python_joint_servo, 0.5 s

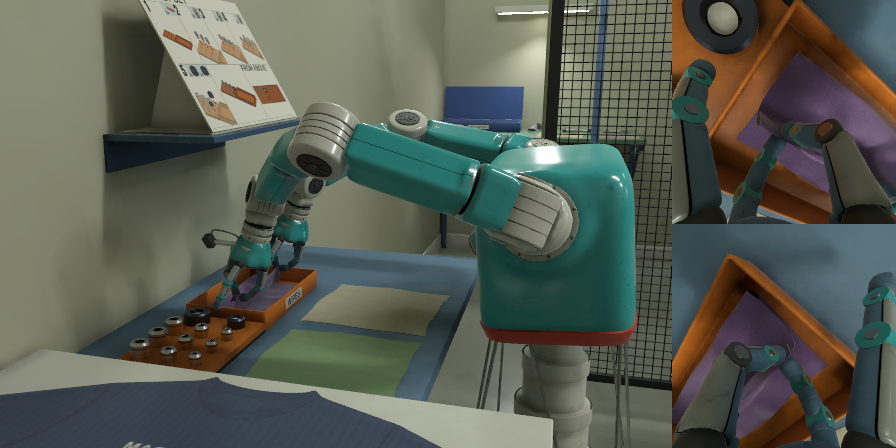R joints 106 29 -100 71 -85 63 71, 605 -66 50, 31 0 -95, -95 11 -31, 0, tips 0 -7 120, 85 0 117, 0 4 118, -75 0 122. L joints 113 38 -116 81 -76 51 53, 601 141 50, 30 0 -95, 95 -12 30, 0, tips 0 7 121, 75 0 122, 0 -6 121, -75 0 122. Torso joints 314. Base. Camera -11 1328 488, 32 -92 -22, -95 -32 -1
right.servo_j([1.849, 0.508, -1.743, 1.244, -1.490, 1.098, 1.232])
right.gripper.move(0.000)
right.move_thumb(0.000, -0.007, 0.120)
right.move_index(0.085, 0.000, 0.117)
right.move_middle(0.000, 0.004, 0.118)
right.move_ring(-0.075, 0.000, 0.122)
left.servo_j([1.980, 0.666, -2.023, 1.412, -1.318, 0.891, 0.931])
left.gripper.move(0.000)
left.move_thumb(0.000, 0.007, 0.121)
left.move_index(0.075, 0.000, 0.122)
left.move_middle(0.000, -0.006, 0.121)
left.move_ring(-0.075, 0.000, 0.122)
torso.move(0.314)
base.move(0.000, 0.000, 0.000)

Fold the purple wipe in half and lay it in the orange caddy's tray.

right.servo_j([1.833, 0.505, -1.737, 1.243, -1.464, 1.114, 1.225])
right.move_thumb(0.000, 0.000, 0.116)
right.move_index(0.085, 0.000, 0.118)
right.move_middle(0.000, -0.006, 0.112)
right.move_ring(-0.075, 0.000, 0.121)
left.servo_j([1.960, 0.665, -2.013, 1.410, -1.290, 0.910, 0.902])
left.move_thumb(0.000, -0.003, 0.115)
left.move_middle(0.000, 0.007, 0.112)
left.move_ring(-0.076, 0.000, 0.122)
